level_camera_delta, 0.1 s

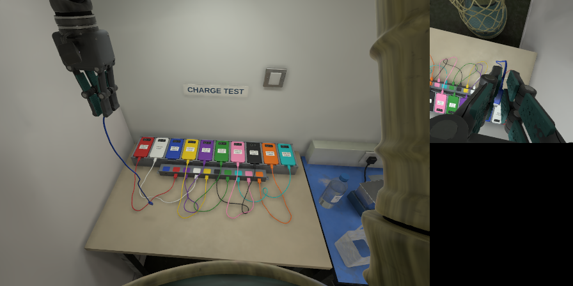R -246 267 391, 0 99 -15, -99 2 14, 11. Base. Camera 1675, 0 70 71, 100 0 0

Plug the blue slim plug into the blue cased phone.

R482502497500500501489 B500500500
